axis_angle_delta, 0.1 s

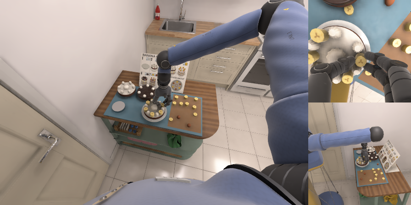R 665 -148 936, 0 -1 -100, 15 -99 1, 19, tips 0 -21 176, 15 20 177, -15 20 178. Base. Head -8 51. Camera 133 -16 1635, 62 -8 -78, -14 -99 0

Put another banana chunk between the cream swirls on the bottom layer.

position: 0.0 0.0 0.0; gripper: 2.2; thumb: 0.0 -0.2 0.0; index: 0.0 0.2 0.0; middle: 0.0 0.3 0.0
base: 0.0 0.0 0.0
